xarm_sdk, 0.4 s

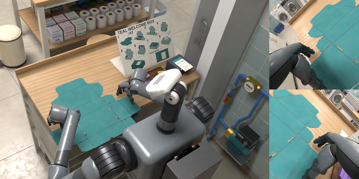R 532 -195 58, -20 -2 -98, 97 10 -20, 96, tips 17 -13 122, 29 106 123, 6 106 125, -18 107 121. L 524 213 58, -20 1 -98, -98 8 20, 96, tips 17 13 122, 29 -106 123, 6 -107 125, -18 -107 121. Base. Camera -357 536 1357, 51 -45 -73, -57 -81 10
right.set_servo_cartesian([531.8, -194.9, 57.7, -168.2, 0.1, 95.9])
right.set_gripper_position(850)
right.move_thumb(16.9, -12.8, 121.9)
right.move_index(29.1, 106.3, 123.4)
right.move_middle(5.6, 105.5, 125.3)
right.move_ring(-18.0, 106.8, 121.1)
left.set_servo_cartesian([523.9, 212.5, 57.6, 168.3, -0.4, -94.5])
left.set_gripper_position(850)
left.move_thumb(16.9, 12.9, 121.9)
left.move_index(29.1, -106.2, 123.4)
left.move_middle(5.6, -107.0, 124.5)
left.move_ring(-18.0, -107.0, 121.0)
base.move(0.0, 0.0, 0.0)

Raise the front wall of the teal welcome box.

right.set_servo_cartesian([530.2, -195.8, 64.8, -168.2, 0.1, 95.9])
right.move_thumb(16.8, -12.7, 121.9)
right.move_index(29.1, 105.9, 123.5)
right.move_middle(5.6, 107.1, 124.7)
left.set_servo_cartesian([522.4, 213.3, 64.2, 168.3, -0.3, -94.5])
left.move_thumb(16.9, 12.7, 121.9)
left.move_index(29.1, -106.0, 123.5)
left.move_middle(5.6, -106.8, 124.6)
